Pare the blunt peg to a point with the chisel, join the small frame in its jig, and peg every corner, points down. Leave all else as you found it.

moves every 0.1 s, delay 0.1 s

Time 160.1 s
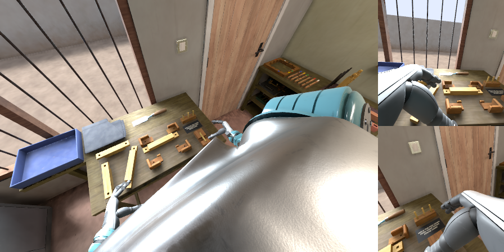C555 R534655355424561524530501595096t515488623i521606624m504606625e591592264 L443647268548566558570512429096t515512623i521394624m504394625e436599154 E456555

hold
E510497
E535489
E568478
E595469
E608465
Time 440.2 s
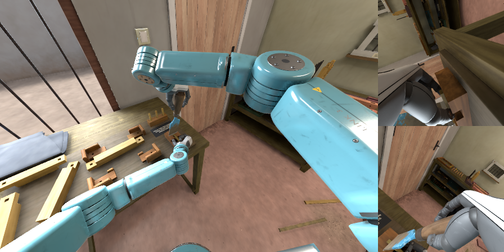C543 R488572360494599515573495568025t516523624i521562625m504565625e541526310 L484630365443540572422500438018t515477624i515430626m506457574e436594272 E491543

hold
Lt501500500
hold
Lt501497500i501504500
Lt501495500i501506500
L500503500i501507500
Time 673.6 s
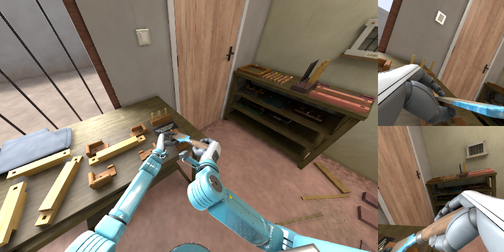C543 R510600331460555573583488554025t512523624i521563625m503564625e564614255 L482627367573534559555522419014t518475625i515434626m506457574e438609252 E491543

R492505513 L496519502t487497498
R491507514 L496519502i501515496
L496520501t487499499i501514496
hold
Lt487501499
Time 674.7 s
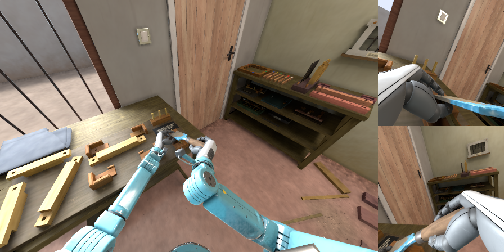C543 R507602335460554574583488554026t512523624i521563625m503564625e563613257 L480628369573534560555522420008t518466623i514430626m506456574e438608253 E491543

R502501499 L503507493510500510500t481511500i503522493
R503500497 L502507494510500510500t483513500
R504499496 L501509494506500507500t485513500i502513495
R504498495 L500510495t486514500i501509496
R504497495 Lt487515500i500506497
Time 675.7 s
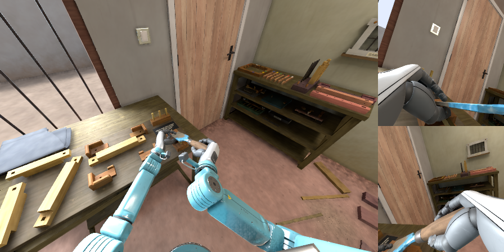C543 R510601331459553574583488555026t513523624i521563625m503564626e566614253 L481624368569535563553534423006t509473625i517447622m506457574e442609250 E491543

R508500489t503524493 L510504485498500499500t497510500i498491502
R508500489 L510503486t498509500i499493501
R505500493 L506503490499500500500t499506500
Lt500504500
Lt501502500
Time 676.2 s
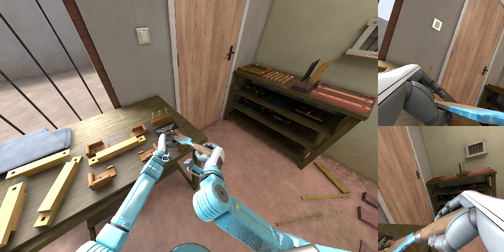C543 R513602326459553574583488554026t513523624i521563625m503564626e569614249 L484624362570535562554529421017t510479625i515436625m506456574e442611245 E491543

Lt501500500
Lt502499500
L501501500t502497500
Lt502496500
R500501500 Lt502495500
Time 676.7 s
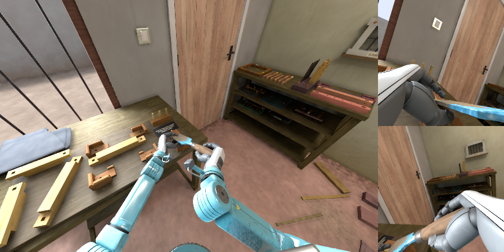C543 R513602326459554574583488554026t513523624i521563625m503564626e570614249 L485625362570536562554529421017t513478625i515436625m506456574e442611245 E491543

Lt502495500
hold
hold
hold
R497499501 L499507499498501499500
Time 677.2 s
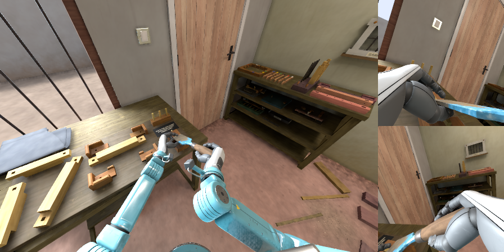C543 R513602326459553574583488554026t513523624i521563625m503564626e570614249 L485625362570536562554529421011t515472625i515436625m506456574e442611245 E491543

R494498502499501499500e493500507 L499514498496501497500
R494497503e492500508 L499517498495501497500
R495498505499500499500 L499521497494500497500
R496500507 L498522499
R496502507 L498521501
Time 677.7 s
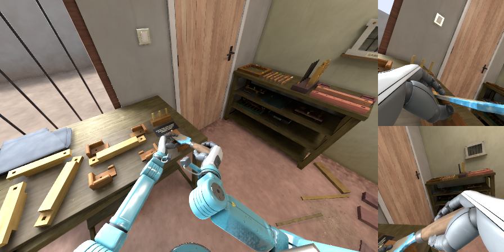C543 R511601327460554574583488554026t512523624i521563625m503564626e567614252 L485627362573534560555524420011t517470624i517431626m506456574e440611247 E491543

R495503508 L497520503t498502500i498506500
R494503509 L496519504t497502500
R494503510 L496519504i497508499
R495502508500500501500t502523493 L496519502t495502500i497510498
R495502508 L496519502i497511498
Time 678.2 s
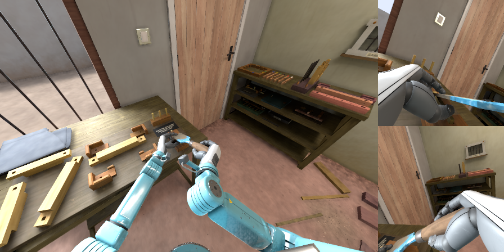C543 R510601329461554574584488553026t513523624i521563625m503564625e565614253 L484627364573533560555524420013t518471624i517429627m506456574e440611248 E491543

R495503509 L496519503t494502499i497512497
R494504510500499500500 L495519504i498512497
R493504511t505524494 L495520503t494500499i498512497
R492505512 L494520503t494499500i498511497
R492506512 L494520504t494498500
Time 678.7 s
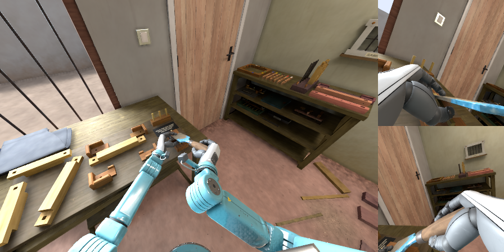C543 R510600331461554575584488553025t512523624i521563625m503564625e564614254 L483627366573533559554524420014t516474624i516433626m506456574e439610251 E491543

R494507509 L495515504496499502500t494498500i498510497
R496507506 L496509502497499503500t494497499i498509497
R497506504 L497502502498499504500i498508498
R498504502 L498497501499499503500t495497499i498507498
R501501499 L502497497500500502500
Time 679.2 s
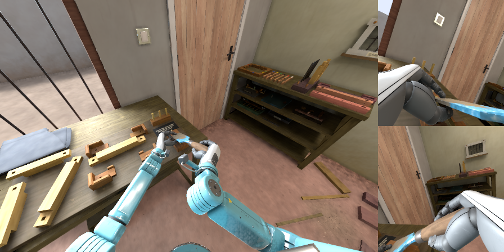C543 R510601329460554574583488554026t513523624i521563625m503564625e565614252 L482626366572536560554525420009t513471624i515438625m506457574e439609250 E491543

R504498494499500500500 L506498493i498504498
R505497493499500499500 L506500492501500501500t502501501i497502499
R504497494499500499500 L505500492t504501501i497500500
R504497494498500499500e503500501 L505500492t504501501i496499501
R504497494 L505501493i496498500
